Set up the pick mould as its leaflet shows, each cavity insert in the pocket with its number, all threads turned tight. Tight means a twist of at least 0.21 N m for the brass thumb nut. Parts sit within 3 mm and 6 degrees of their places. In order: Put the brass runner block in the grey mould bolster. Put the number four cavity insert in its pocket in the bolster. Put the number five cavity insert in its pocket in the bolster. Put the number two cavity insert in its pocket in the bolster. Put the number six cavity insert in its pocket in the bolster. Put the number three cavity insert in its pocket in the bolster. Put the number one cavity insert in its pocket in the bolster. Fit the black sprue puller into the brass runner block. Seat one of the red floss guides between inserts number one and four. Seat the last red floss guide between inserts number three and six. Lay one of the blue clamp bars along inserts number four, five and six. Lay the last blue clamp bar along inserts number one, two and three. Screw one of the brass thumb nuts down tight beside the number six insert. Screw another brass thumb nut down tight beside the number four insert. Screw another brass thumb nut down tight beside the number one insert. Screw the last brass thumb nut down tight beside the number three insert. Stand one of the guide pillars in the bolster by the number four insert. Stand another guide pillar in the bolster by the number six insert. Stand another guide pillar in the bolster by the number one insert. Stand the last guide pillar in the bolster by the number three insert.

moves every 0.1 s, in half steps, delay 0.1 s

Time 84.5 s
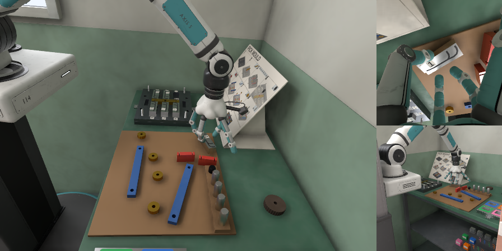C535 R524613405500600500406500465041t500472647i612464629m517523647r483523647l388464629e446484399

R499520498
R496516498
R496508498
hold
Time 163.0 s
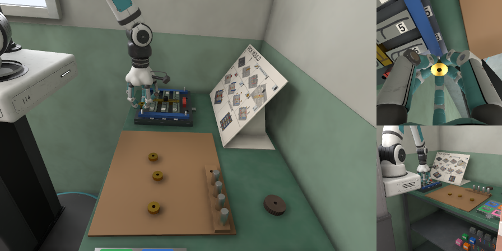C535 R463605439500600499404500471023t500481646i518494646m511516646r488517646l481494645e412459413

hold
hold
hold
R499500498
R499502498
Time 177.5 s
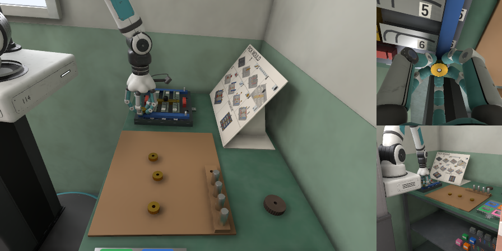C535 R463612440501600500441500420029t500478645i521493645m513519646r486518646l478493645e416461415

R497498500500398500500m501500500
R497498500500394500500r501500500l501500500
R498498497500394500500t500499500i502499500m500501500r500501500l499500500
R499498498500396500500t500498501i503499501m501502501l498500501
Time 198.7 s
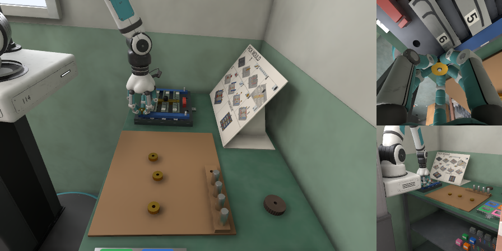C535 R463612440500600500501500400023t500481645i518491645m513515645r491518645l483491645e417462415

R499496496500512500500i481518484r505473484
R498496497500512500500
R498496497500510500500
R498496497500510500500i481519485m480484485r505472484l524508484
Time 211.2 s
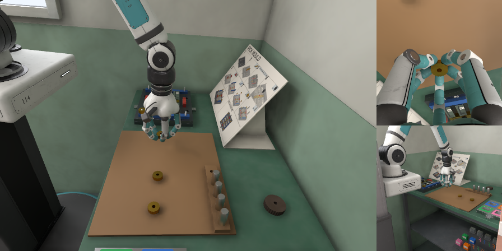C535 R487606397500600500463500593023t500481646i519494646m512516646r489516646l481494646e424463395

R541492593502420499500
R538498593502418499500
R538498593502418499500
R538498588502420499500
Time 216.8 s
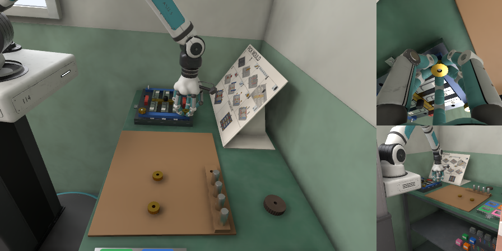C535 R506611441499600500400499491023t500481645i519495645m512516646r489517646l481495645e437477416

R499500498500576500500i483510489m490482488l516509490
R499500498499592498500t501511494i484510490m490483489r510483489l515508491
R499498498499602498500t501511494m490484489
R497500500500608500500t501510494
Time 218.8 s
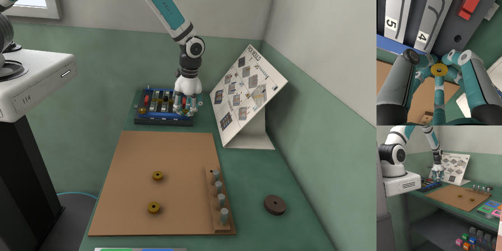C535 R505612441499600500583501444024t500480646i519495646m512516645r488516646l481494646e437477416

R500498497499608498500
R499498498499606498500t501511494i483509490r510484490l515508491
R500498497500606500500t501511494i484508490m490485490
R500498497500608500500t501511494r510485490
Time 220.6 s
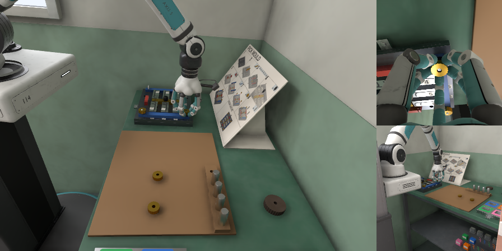C535 R506612441499600500413499450025t500481646i519495646m512517646r488517646l481494646e437477416

R498498497500466500500t500499500m501500500r500500499l499500500
R498498497500444500500t500499500i501500500r500501500
R499498498502420499500t500497500i503499500m502501500r499503500l498500500
R497498500502404499500t500497499m502502499l497500499
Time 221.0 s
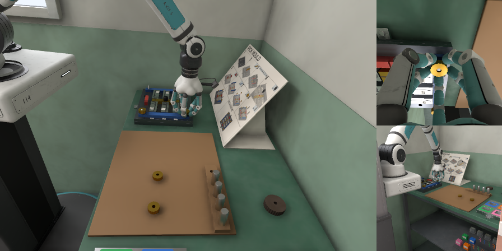C535 R506612441499600500429499430028t500479646i520495646m512519646r486518646l478493647e437477416

R496498498500396500500
R497498500500394500500t500499500m501501500l499500500
R499498498500394500500t500499501i501499500m501501501l499499501
R499498498502396499500t500498501m501501501
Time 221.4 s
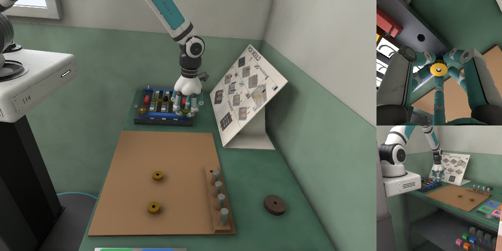C535 R506612441500600500496500400033t500476645i523494646m514520645r485521646l476493646e437477416

R499498498503396500500i502499501
R498496497501396502500r499501500
R498498497500394500500
R497498500500394500500
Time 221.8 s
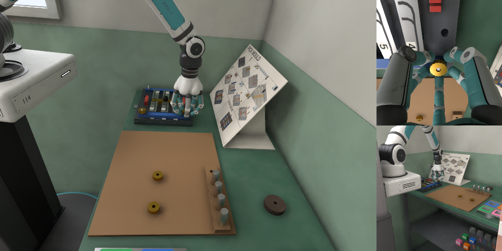C535 R506612441499600500568501427036t500474646i525493647m515521646r485521646l475492647e437477416

R497498500500396500500i500499500
R499498498502396499500
R499498498502394499500
R499496498500394500500
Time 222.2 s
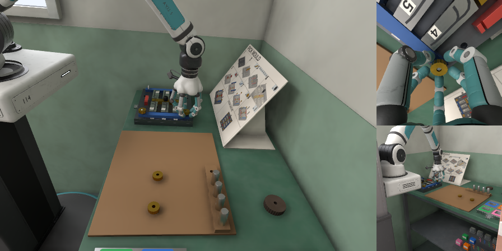C535 R506612441500600500600500497036t500474646i525492647m515521646r484522647l475492647e437477416

R497496500500396500500
R497498500500396500500
R499498498500394500500
R499498498500394500500
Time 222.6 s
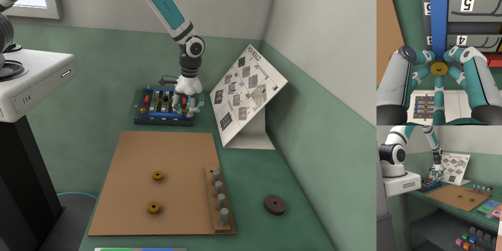C535 R506611441500600500573500569036t500474646i525492647m515521646r484522647l475492647e437477416

R498498497502396499500
R496498498503396500500
R497496500500396500500
R499498498500394500500
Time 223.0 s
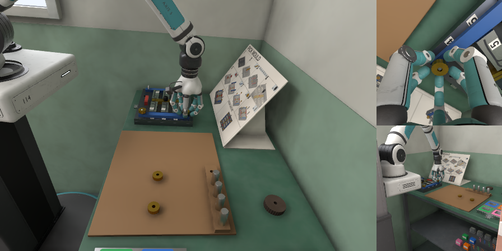C535 R506611441499600501502499600036t500474646i525492647m515521646r484522647l475492647e437477416

R499498498500394500500
R498498497500396500500
R497496500502396499500
R497498500502396499500
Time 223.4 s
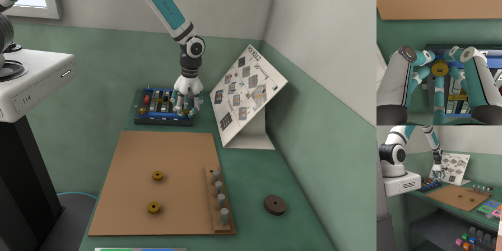C535 R506611441499600500430500572036t500474646i525492647m515521646r484522647l475492647e437477416

R499498498500396500500
R499498498500406500500
R499498498502424499500
R498498497502452499500
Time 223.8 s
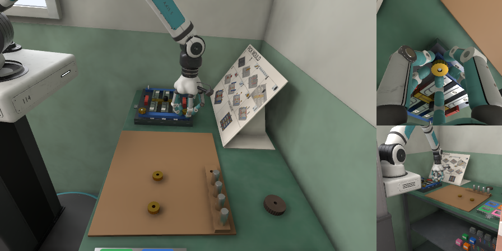C535 R506611441499600500400499505036t500474646i525492647m515521646r484522647l475492647e437477416

R498496497500480500500
hold
R497498500
hold
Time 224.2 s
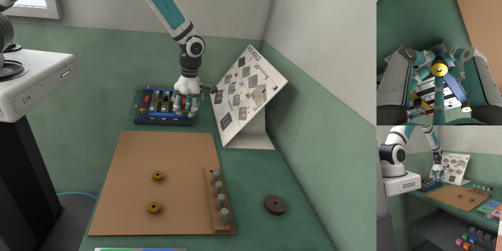C535 R506611441499600500402499483036t500474646i525492647m515521646r484522647l475492647e437477416

hold
R499498498500502500500t500502500i497501500m499498500r501498500l502501500
R499498498500504500500t500504500i495502500m498496500r503496500l505502500
R499498498500508500500i495502500
R497498500500514500500t500504500i496502500m497496500r503496500l505501500
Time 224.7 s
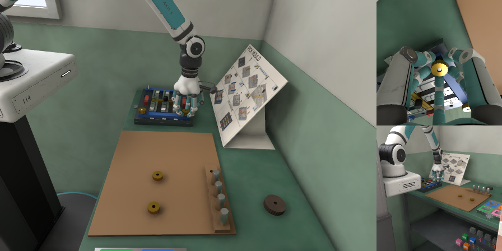C535 R506611441499600500401499485031t500477646i522493647m514519646r486519647l478493647e437477416

R497498500500534500500t500501499i497501498m498498498r502498498l503501498
R499498498500556500500t500506497i489504494m493491494r507491494l511503494
R499498498500580500500t500511494i482506489m489485490r510485490l518506489
R499496498499596498500t500515492i477508485m486481486r513481486l523507485
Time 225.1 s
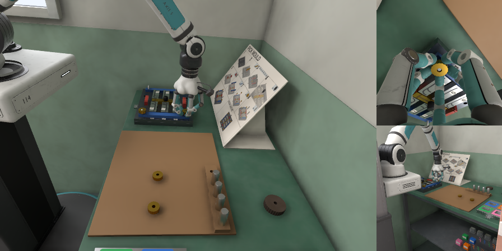C535 R506612441499600500401499517026t500480645i519493646m513517646r488517646l480494646e437477416

R499496498499604498500t500515491i476509483m485480484r514479484l525508484
R499494498500606500500
R499494498500606500500i476510484m484480484r513479485
R499494498500604500500
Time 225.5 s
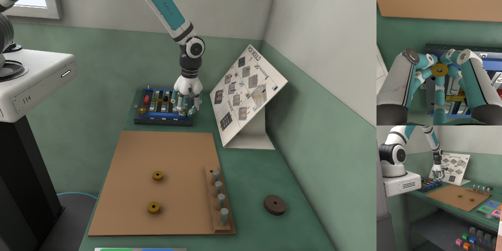C535 R506612441499600500442499581024t500481644i518492645m512516645r489517645l482494645e437477416

R499494498499604498500
R499494498499606498500
R499494498500606500500
R499494498500606500500
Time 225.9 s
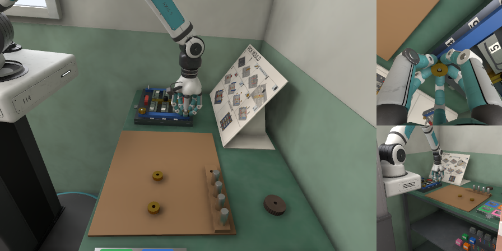C535 R506612441500600500517500599023t500481645i518492645m512516645r489517645l482494645e437477416

R500494500500604500500i476511483r512479485
R500494500500604500500
R499494498500606500500
R500494497499606498500
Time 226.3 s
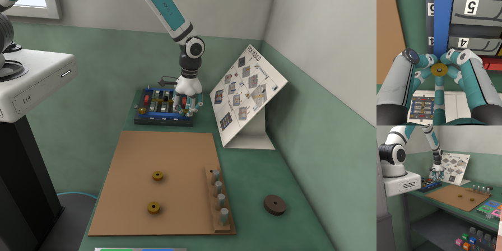C535 R505612441499600500582501558023t500481645i518492645m512516645r489516645l482494645e437477416

R500494497499604498500
R500494497500604500500t500515491i477512483
R500494497500606500500
R500494497500606500500
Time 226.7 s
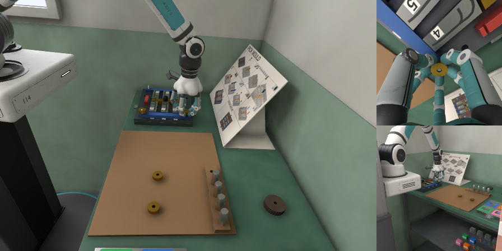C535 R505612441499600500599501483023t500481645i518493645m512516645r489516645l482493645e437477416

R500494497500604500500
R500494497499604498500i477512484m486480485l524510483
R500494497499606498500
R499494498500606500500
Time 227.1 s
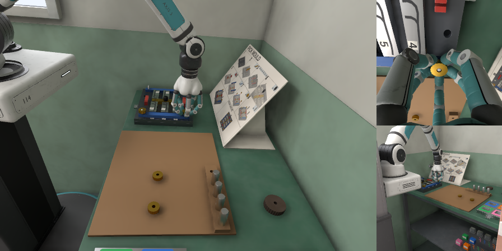C535 R506612441499600500557500418023t500481645i518493645m512516645r488516645l481493646e437477416

R500494497500606500500
R500494497499606498500
R499494498499604498500
R499494498500604500500
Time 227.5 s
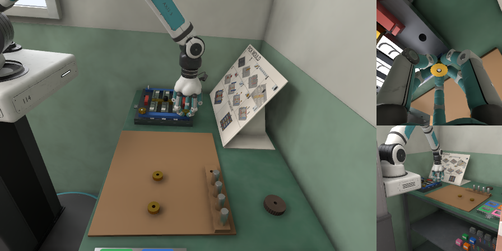C535 R506612441500600500482500402023t500481645i518493645m512516645r488516645l481494646e437477416

R500494497500604500500
R499494498500594500500
R499494498499576498500
R499494498499548498500
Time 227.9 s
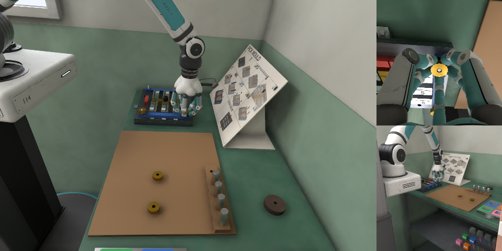C535 R506612441499600500421500439023t500481644i518493645m512516645r488516645l481494646e437478416

R499494498500520500500
hold
hold
Rt500510495i485508491m490486491r509486491l516507490
R499494498500496500500t500502499i496502498m498496498r502496498l504502498
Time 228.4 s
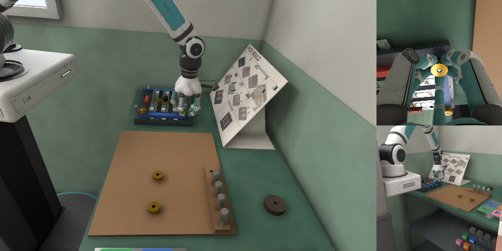C535 R506612441499600500413499451023t500481644i518493645m512516645r488517645l481494645e437478416

R499494498500492500500t500499500i501500500m501500500r499500500l499500500
R499496498500484500500
R498496497500466500500t500499499m500500499r500500499
R498498497502444499500i501499499m500500499r501500499l500500499
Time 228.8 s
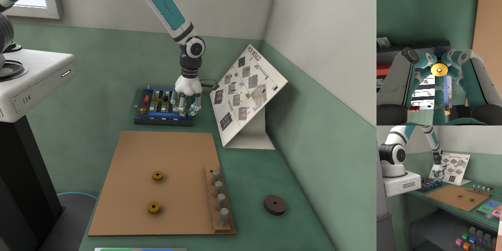C535 R506612441499600500416499445028t500479645i520493646m513518646r487518646l479493646e437478416

R496498498502420499500t500498500m501500499r501501499l499500499
R496498498500404500500
R499498498500396500500i501500500
R499498498500394500500t500501500
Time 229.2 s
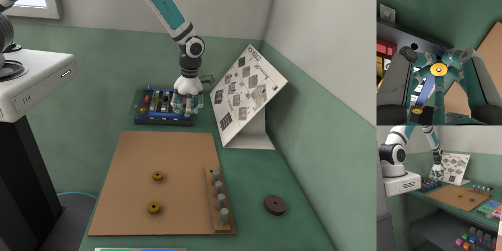C535 R506611441500600500458500409029t500478645i521492645m513518645r487519645l478492646e437477416

R499498498500394500500t500501500
R496498498500396500500
R496498498503396500500l501501500
R498498497503394500500
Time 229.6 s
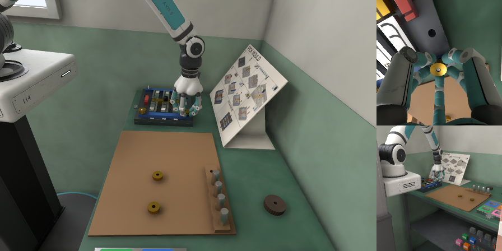C535 R506612441500600499535500406030t500478645i521493645m514518645r487519645l477492646e437477416

R499498498500394500500
R499498498500396500500
R499498498500396500500t500502499
R499498498502396499500
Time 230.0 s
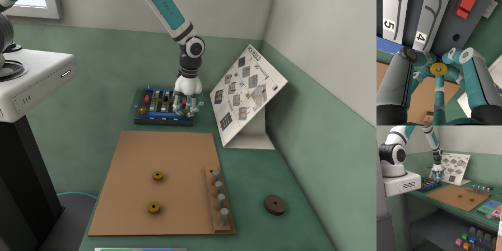C535 R506612441499600500591501459030t500477645i521493645m514518645r487519645l478493646e437477416

R499498498502394499500
R498496497500394500500
R498496497500394500500t500502499
R499498498500396500500
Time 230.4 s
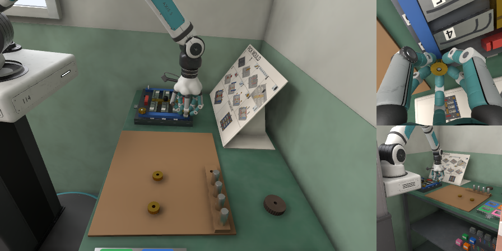C535 R506612441500600500593500536030t500478645i522493645m514518645r487519645l478493646e437477416

R499498498500396500500i499499500
R497498500500394500500
R497498500502394499500
R499498498502396499500
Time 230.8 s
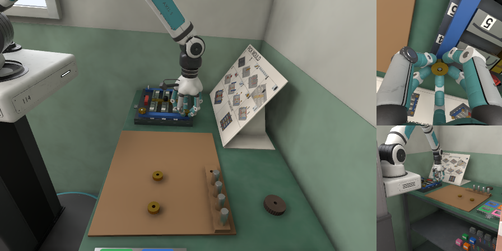C535 R506612441499600500540501592029t500479644i522492645m514518645r487519645l478493646e437477416

R499498498500396500500
R499498498500394500500
R497498500500394500500
R499496498500396500500
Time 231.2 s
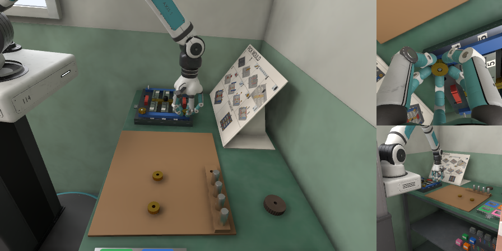C535 R506612441499600500463500593029t500479644i521492645m514519645r487519645l478493646e437477416

R499496498500396500500t500500501
R499498498502396499500
R497498500503396500500t500499500
R498498497500406500500
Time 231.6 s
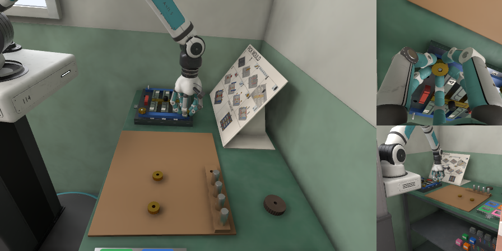C535 R506612441500600500408500540029t500479645i521492645m514519645r487519645l478493646e437477416

R498498497500424500500
R497498500500452500500
R497498500502480499500
hold
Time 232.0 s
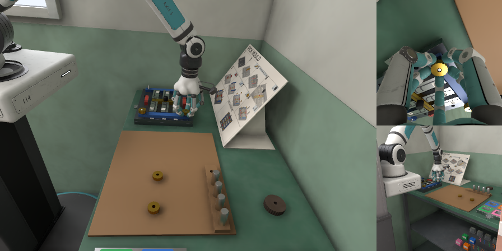C535 R506612441499600500401499485030t500478644i521492645m514519645r487519645l478493646e437477416

hold
R499498498500502500500t500496503i502501502m501502502r498502502l499499501
R499498498500504500500t500499503i499502502m499500502r500499502l502501501
R499498498500508500500t500502502i497502501m498498501r501498501l503501501
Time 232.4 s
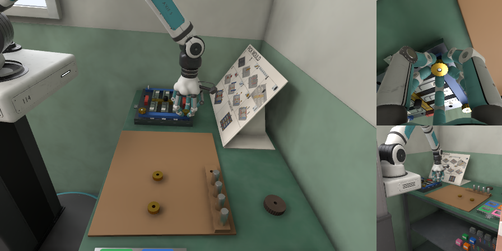C535 R506612441500600500401500483031t500477645i522492646m514519645r487520645l478493646e437477416

R498498497500514500500t500505500m497496500r502496500
R498498497500534500500t500505498i493502497m496495497r503495497l506502497
R499498498500558500500t500510494i485505491m491487492r509487492l515505491
R497498500500580500500t500513492i480507487m487483488r512483488l521506487
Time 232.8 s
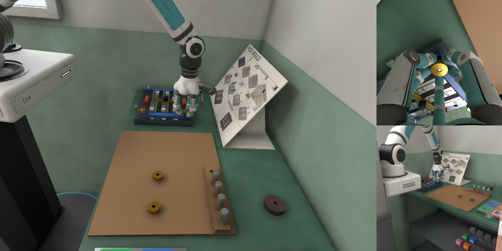C535 R506612441499600500400499497027t500480647i519493647m513518647r487518647l479494647e437477416

R499496498500596500500t500508495i486506492m491489492r508488493l515504492
R499494498500604500500t500507496i487506493r506488493l513504493
R499494498499606498500t500510495i484508491m489487491r508485491l517505491
R499494498499606498500t500512494i481509488m487484489r510483489l519506489
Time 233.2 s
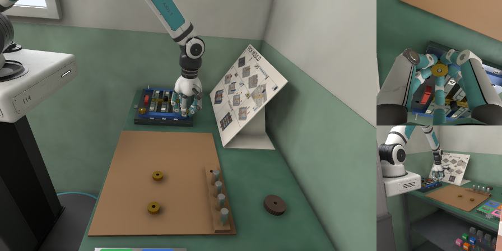C535 R506612441499600500421499561025t500481645i518493646m513516646r489517646l481494646e437477416

R500494500500604500500
R500494500500604500500
R500494500500606500500t500511494i482509488m488485489r509484490
R500494500500606500500i482509489l518505490
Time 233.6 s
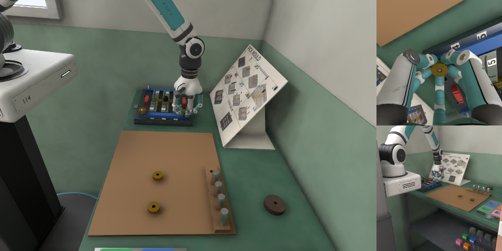C535 R506612441499600500487500599024t500481645i518493646m513516646r489517645l481494646e437477416

R500494500500606500500
R500494500500604500500t500510494i483509489m488486490r508485491l517506490
R502494499500604500500
R502494499499606498500
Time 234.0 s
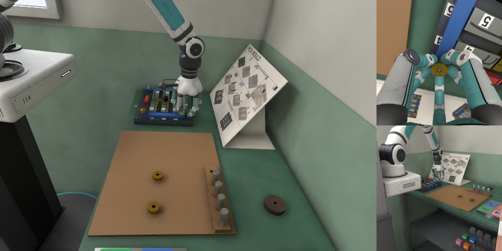C535 R505612441499600500561501579024t500481645i518493646m512516646r488517645l481493646e437477416

R502494499499606498500
R500494497500606500500t500512494i481509488m488485489r509484490l519507489
R500494497500606500500
R500494497500604500500
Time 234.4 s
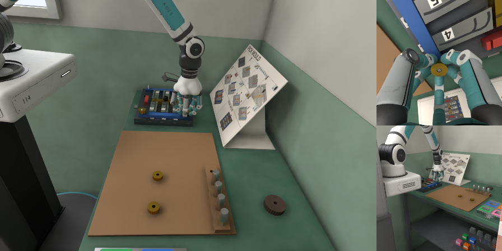C535 R505612441499600500599501512024t500481645i518493646m512516646r488517645l481493646e437478416

R500494497499604498500
R500494497499606498500
R500494497500606500500i482510488m489486490r509485490l518507489
R500494497500606500500
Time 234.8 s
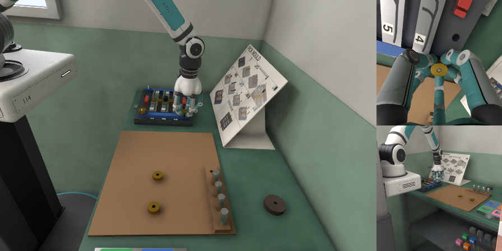C535 R505612441499600500578500438024t500481646i518493646m512516645r488516645l481493646e437478416

R500494497499606498500
R500494497499604498500
R499494498500604500500t500511494i483509489r509485491
R498494497500606500500
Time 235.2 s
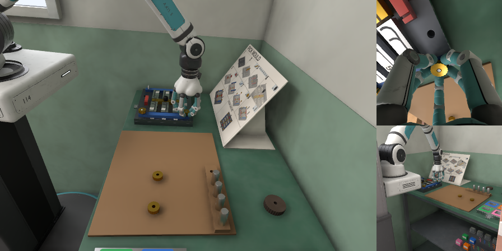C535 R506612441499600500511500401024t500481645i518493646m512516646r488517645l481493646e438478416

R498494497499606498500
R498494497499604498500
R499494498500594500500
R499494498500576500500
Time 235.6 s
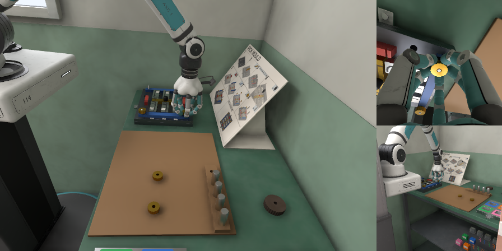C535 R506612441500600500437500422024t500481645i518493646m512516646r488517646l481493646e437477416

R499494498500548500500
R499494498500520500500t500508496i487508492m492489493r507488493l514506492
Rt500506497i489508493m494491494r506489494l512505493
hold
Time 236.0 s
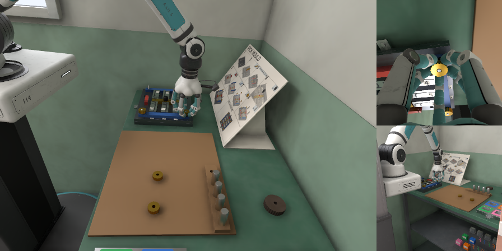C535 R506612441499600500413499451024t500481645i518493646m512516646r488517646l481494646e438478416

Rm493490494
Ri488507493
R498492497
R499490498
Rt500507496m493489493r507488492l513506492
Rt500508495i485507491m492487492r508486491l515506491
Rt500510495i484508490m490486491r509485490l517507490
Rt500511494i481509488m489484489r511483488l519508488
R499498498m489483489l520508488
Rt500511494
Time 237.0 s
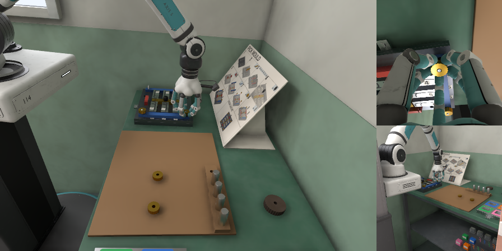C535 R506612441499600500413499451024t500481645i518494646m512517646r488517646l481494646e438478416

Rr511482488
Rl519508488
R499498498
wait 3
R499494498t500509495i484508490m491486491r509485490l516507490
R498490497500498500500t500504498i493503496m496494496r504493496l507503496
R498490497500492500500t500499500i500500501m500500501r500500501l500500501
